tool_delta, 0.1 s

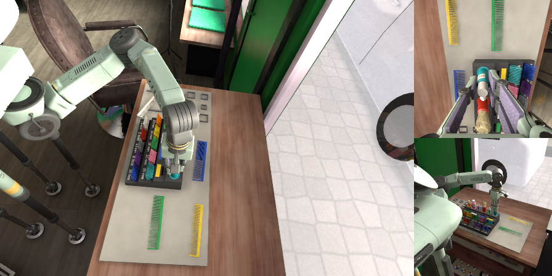R 3 656 339, 0 100 0, -100 0 3, 23. Base. Camera 798, 13 81 57, 99 -16 0

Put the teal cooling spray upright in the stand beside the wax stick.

R500500505500500500494 B500500500
